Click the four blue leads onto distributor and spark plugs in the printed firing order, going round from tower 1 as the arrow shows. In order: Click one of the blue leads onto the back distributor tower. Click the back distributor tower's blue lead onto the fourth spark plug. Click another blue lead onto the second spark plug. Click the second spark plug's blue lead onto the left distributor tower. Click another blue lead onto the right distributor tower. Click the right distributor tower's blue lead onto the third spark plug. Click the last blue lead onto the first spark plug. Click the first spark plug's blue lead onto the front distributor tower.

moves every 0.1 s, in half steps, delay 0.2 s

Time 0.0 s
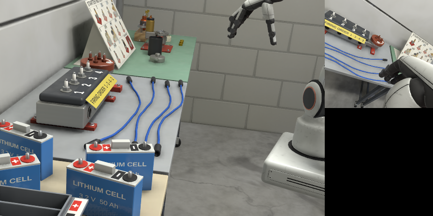C520 R591573660500600500410500545137t521485675i530648677m506649678r482650673l460647646e643517549

hold
B505502500
B517506500
B532512500
B543515500
B544516500
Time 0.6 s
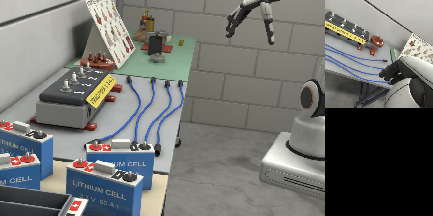C520 R589573661500600500411500545137t521484675i530648677m506649678r482650673l460647646e640517549

B536513500
B522508500
hold
hold
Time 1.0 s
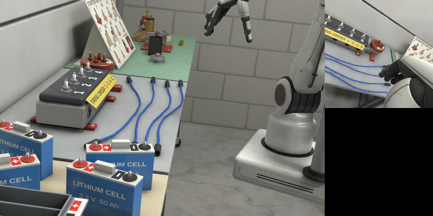C520 R567574663501600500411501545137t521484675i530648677m506649678r482650673l460647646e621517552

hold
hold
hold
hold
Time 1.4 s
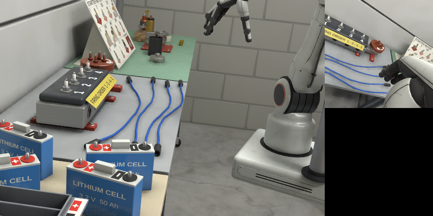C520 R568573663500600500411500545137t521484675i530649677m506649678r482650673l460647646e619517552

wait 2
Ri499500500m500493500r500499500
Ri496500500m500459494r500474501l501492504
Ri493500500m501425465r501432485l504456509
Ri493500499m503428440r503413443l509416484
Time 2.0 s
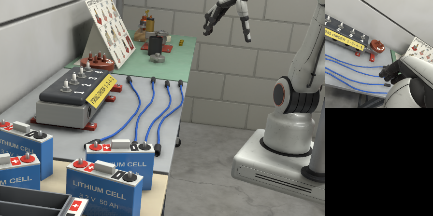C520 R567573663500600500411500545137t521484675i530649677m506648678r482650673l460647646e619517552

Rm504458438r503440428l509420443
Rm502487462r503476445l506458435
Rr501497479l501494460
Rr500499496l500502485
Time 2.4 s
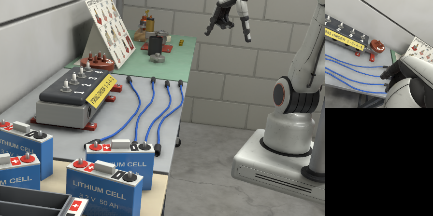C520 R568573663501600500411500545099t521484675i522645678m508565621r485559621l469562630e619517552

R500500503t500502500i500499500r500501494l501500494
R496500514513494500500t500507501i500494500r500501494
R489500532528488500500t500512501i500491500
R480500552536486500500t500516501i500492499
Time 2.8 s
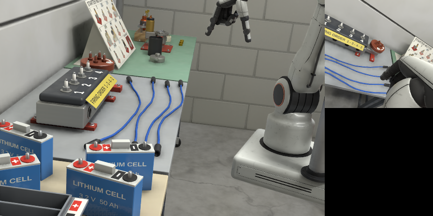C520 R567573663500600500411500545097t521484675i522643678m509562606r486556600l470556588e619517552

R471500572534484498500t500513500i500491499
R462504587529484498500t500513500i500489500
R456506596526486497500t500512500i500488500
R452512597523488497500t500513500i500488500
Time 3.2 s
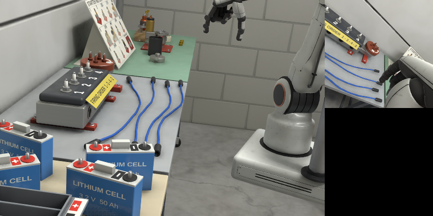C520 R563573675500597522406492534073t522502677i522630678m509562606r486557594l470555585e620517554

R448516595520488499500t500511500i500489500
R447524594517490499500t500510500i500488500
R444528591516490498500t500510500i500488500
R442534587516490498500t500509500i500488500
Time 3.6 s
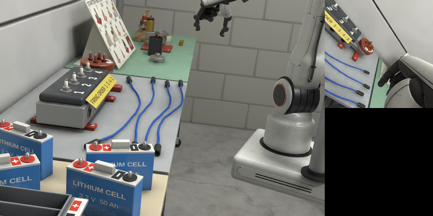C520 R553575696500593537403491524051t522517677i522615678m509562606r486557594l470555585e616513571

R441540583514492499500t500509500i500489500
R438548580512492498500t499509500i499495500
R439554574510492497500t500499500
R438560570510492497500t500507499i500490498m500500498r500500498l500501498
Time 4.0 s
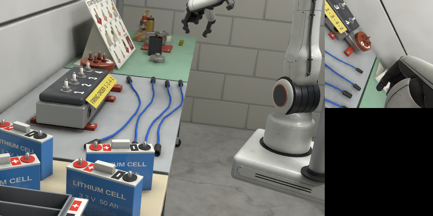C520 R541583716500589545402492516032t522528677i522601678m509562606r486557594l470555585e610514590

R437564566509492498500t500501500i500497500m500500499r500500499l500501500
R438570560509492498500t500504500m500500501
R440572556509492498500i500501500m500500501l500500501
R440578550507492499500t501512498i501488497m500500498r500501498l501500498
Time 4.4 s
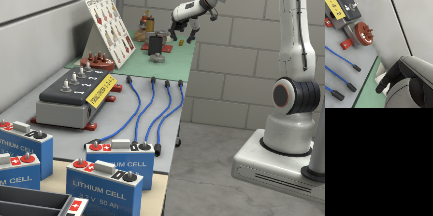C520 R527595732501587549401495510022t521534676i522593677m509562604r486557593l470556584e601520608

R439582546506494498500t500501500i499500500m500501500r500500501l501499500
R442588539506494498500t500503500i500499500r500500501
R447588532506492498500t499496501i499507501m500500502
R453594527506492498500
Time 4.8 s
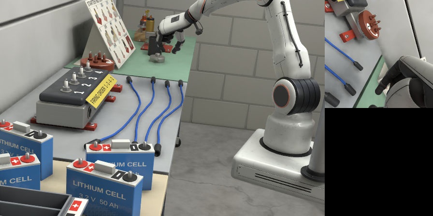C520 R514612743501585552400498505014t522541676i522589677m509562604r486557592l470556583e592529623

R456596522
R469584512503496500500
R484562505
R494534499504498502500
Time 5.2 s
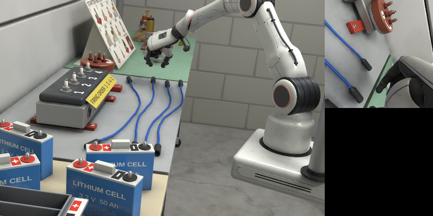C520 R504630749501584554400500501020t521537676i522595678m509562606r486557594l470555585e583541634

hold
R500498497
hold
hold
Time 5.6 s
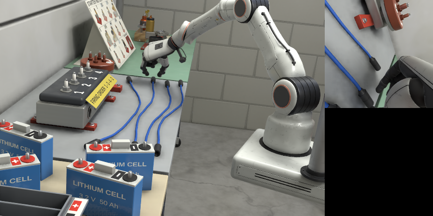C520 R501642751500583555400500499021t521537677i522596678m509562606r486557594l470555585e581545637

hold
R502496496
R502494496
hold
hold
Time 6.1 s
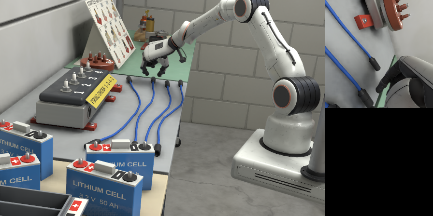C520 R501641751500583555400500499021t521537677i522596678m509562606r486557594l470555585e581544637

hold
R502500493
R502506483497502500500
R503512475
R503514472
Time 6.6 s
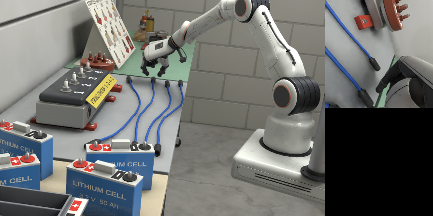C520 R501641750500584555400500500021t521537677i522596678m509562606r486557594l470555585e581544636

R503516478500502500500
R502520486
R502524496
R502520499
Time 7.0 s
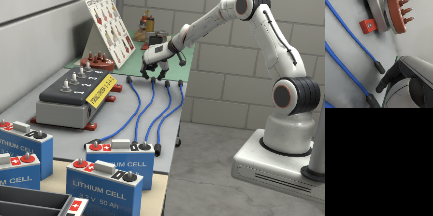C520 R501645745501584554400500501021t521537677i522596678m509562606r486557594l470555585e581542634

R502510499
R503506498t501500500
hold
Ri500501501
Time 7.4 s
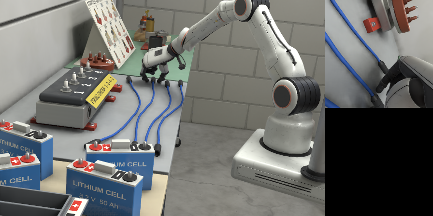C520 R502648745501584554400500501021t520537676i522596678m509562606r486557594l470555585e580543635

Rt502500501
R502506499t502504500i500497500
Rt501505500i500495500
R500506500t501506500
R500506500t501505500i500495500
Rt501505500i500494500
R503508500t501505500
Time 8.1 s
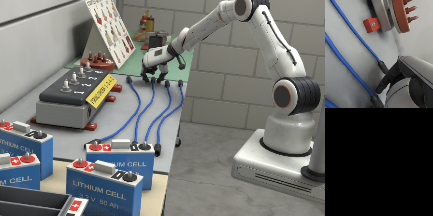C520 R501648745500584554400500501016t520540677i521593678m509562605r486557594l470555585e580543635

Rt501505500i501493500
R504506499t501505500i501493500
Rt501505500i501492500
R504508499t501500500i501493499
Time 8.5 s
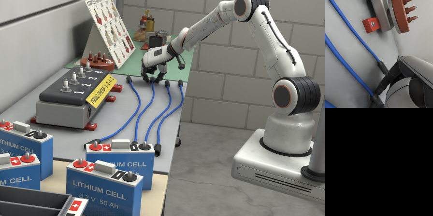C520 R501648746500584554400499501009t520545677i521590679m509562605r486557594l470555585e580544635

Rt502512496i503484495m500500498r500501498l500501499
Rt503526491i505471489m500500495r500500496l500500496
Rt504538484i507462482r500500496l501500496
Rt504537485i507463483m500500495r500500496l501501496
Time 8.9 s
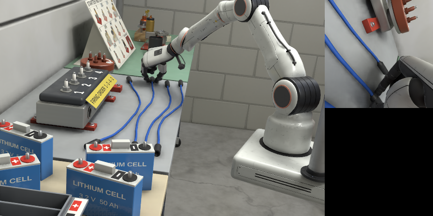C520 R501648746500584554400499501006t521547677i522586679m509562605r486557594l470555584e580544635

Rt504537485i507462483m500500495r500500496l501501496
R502492499r500500496
R503476498498500497500m500500496r500501496l500501497
R502452496496502498500m500500496r500501496l500501497
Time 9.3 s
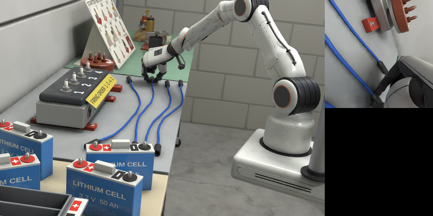C520 R501648746500584554400499501004t521549676i522585679m509562599r486557588l470556579e580544635

R493428495490506503500t503529490i504469488m500500496r500501496l500501497
R485418497485510510500t502522493i503476492m500500496r499501496l500501497
R475424497478514515500t502520494i504479493m500500496r499501497l500501497
R469434497474516516500t502523492i504476491m500501496r499502498
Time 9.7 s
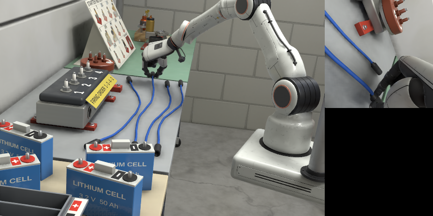C520 R500639745501586551400499503004t521548676i522585679m509562594r486558583l470558575e581541634

R465444495472516517500t502518494i503481493r500502498l500501498
R465450495472518520500m500502498r500502499l500501499
R464454493472518520500i503481494r500502499
R463458492472518520500t502520494i503480493
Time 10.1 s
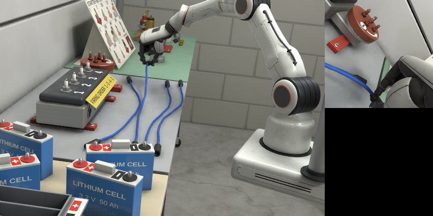C520 R494625744496594535402490515005t521548677i522585679m509563589r486559580l469559572e581542634

R460464488474518518500t502519495i503482494
R460466488474518518500t503521494i504479493m500499501
R459468487474518518500t503523493i504476492
R457470488474518518500t502521493i503479492
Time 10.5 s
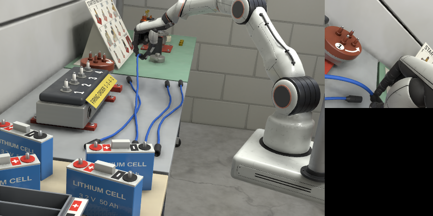C520 R485617742486598516407482532006t521548677i522585679m509565588r486561579l469560572e579546637

R457470488472520517500t502518494i502481493
R459470487472520517500t503521493i504479492
R459472487472518517500t503525491i504475491
R459474487472518517500t504529490i505472490
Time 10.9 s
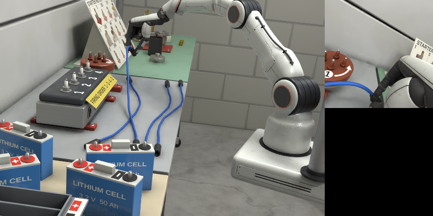C520 R475611738475597498415479549006t521548677i522585679m510564589r486561579l469560572e576551640

R458476485472518517500t504532488i505468487
R458476485472518517500t505536486i507464485
R458474485472518517500t505537485i507463484
R459478487471518515500t506535486i507465485
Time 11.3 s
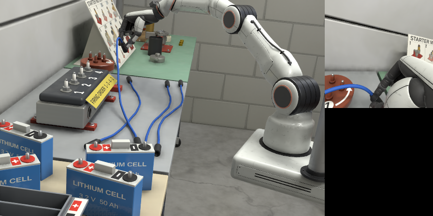C520 R465605735463591483425482564005t521548676i522585679m510564589r486561579l469560572e573556641

R460478488472516517500t506537485i507463484
R460482488471514518500t505535486i506465485
R460484488469512519500t506537485i507463484
R460490488469512519500t505535486i505465485
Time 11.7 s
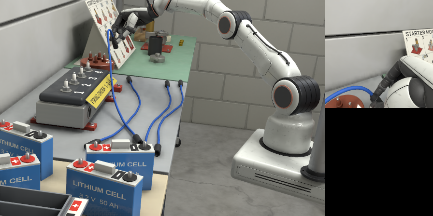C520 R455600732450581470436489576005t521548676i522585679m510564589r486561579l469560572e569562643

R460496488472508522500t507537485i504462483
R465502485475506523500
R471514477481504518500
R478514472488502514500
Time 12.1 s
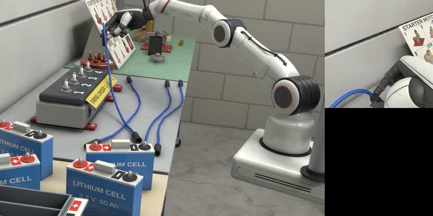C520 R445597729436564458443498582004t519549676i524585679m509564589r486561579l469560572e566570646

R488508479
hold
R503496498500500500500
Rt508533487i506467486m500501499
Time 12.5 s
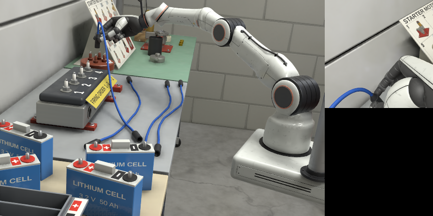C520 R439600724430553453445501583005t520548676i522585679m509564589r486561579l469560572e566568644

Rt507526491i504474490m500501498r499501499l500501499
Rt506519494i503481494r499501498
Rt505518494i503482494r499501499
Rt504519494m500500501l501499501
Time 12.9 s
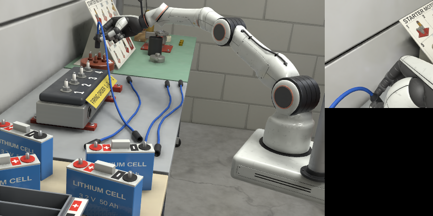C520 R439600724430553453445501583005t521548676i522585679m510564588r486561579l469560571e566568644

Rr500500501
hold
R498498491
R491500476497500500500
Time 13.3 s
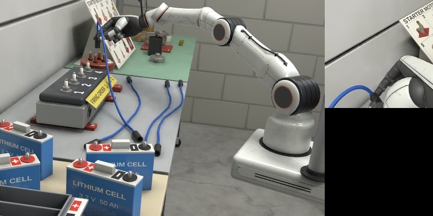C520 R439600724430553453445501583006t522548676i522585679m510565588r485562579l468560571e566568644

R487500462t503522493i504478492
R486500457497500500500t503523493
R486498457497500500500t503522493
R485500458496500498500t502519494i502482494
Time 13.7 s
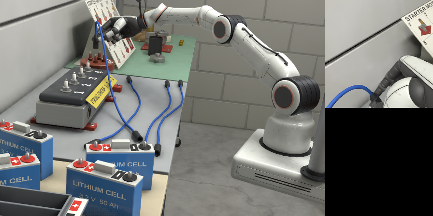C520 R438600720430553452445502583006t522548677i522585679m510565588r485561579l468560572e566564642

R487500464
R495502481
R501506494
R503512498
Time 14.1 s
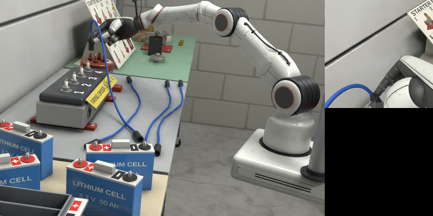C520 R434600712430552451445504583006t522548677i522585679m510565588r485561579l468560572e565558637

R502518499
R502518499
R502516499
Rt503522493i504478493
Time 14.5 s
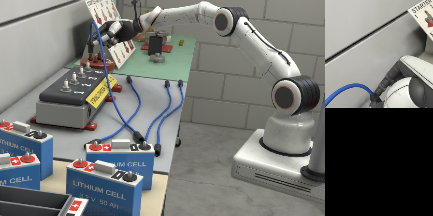C520 R434603711430552451445504583006t522548677i522585679m510565588r485561579l468560572e565558637

Rt502520494i503480494
Rt502519494i503481494
hold
R502502496
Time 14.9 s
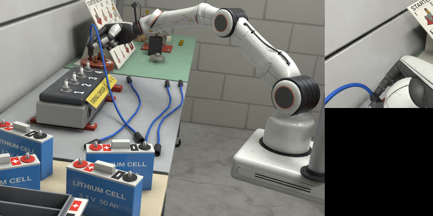C520 R434605711430552451445504583006t522548677i522585679m510565588r485561579l468560572e565558637

R502512496
R502524496501500502500t502520494i503479493
R503534495504500502500t502524492i504476491
R504534492505500503500t503528490i505472489
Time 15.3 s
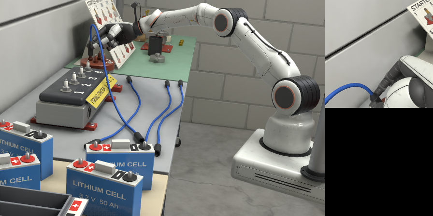C520 R434606711430552451445504583006t522548677i522585679m510565588r485561579l468560572e565558637

R505536491506500501500t502531489i506469488
R504540492504500499500t502534487i506465485
R501542492502500499500t501537485i505462483
R499536493
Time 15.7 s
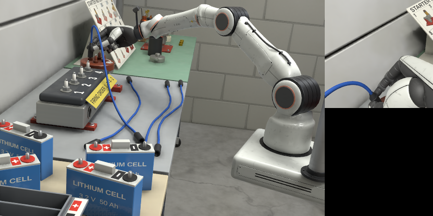C520 R435608711428551453445499584006t525548677i525585679m510565588r485561579l468560572e565557637

R501540492
R502544493
hold
hold
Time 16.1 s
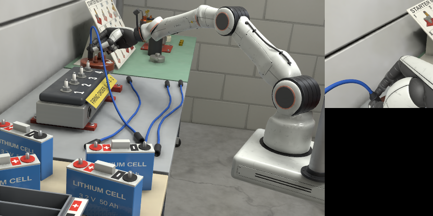C520 R434609711427550454445496584005t525549676i522585679m510565588r485561579l468560572e565557637

R502542493
R501530494497500492500
R500518497494500489500
R499512498493500491500
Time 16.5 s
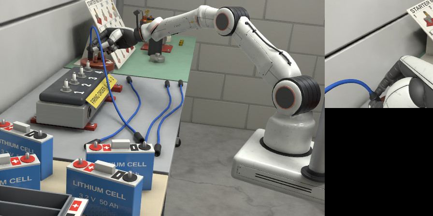C520 R434609711427550454445496584005t525549676i522585679m510565588r485561579l468560572e565557637

R499508498
R500506497
R500504497
hold
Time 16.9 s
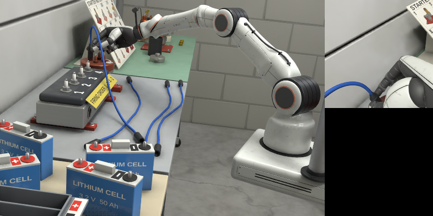C520 R434609711429551452445501583005t523548677i522585679m510565588r485561579l468560572e565558637

hold
R502496499
R500496497
hold
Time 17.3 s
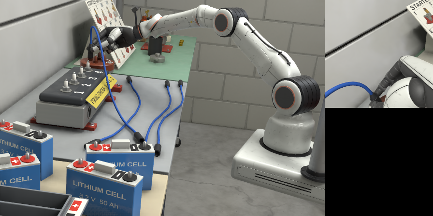C520 R434609711429552452445501584005t523548676i522585679m510565588r485561579l468560572e565558637

hold
Rt502519494i503480493
R502498499t501500500i500499500
Rt500499500i500501500
Rt500499500i500502500
Rt500499499i500502499
Rt500498500i499502500
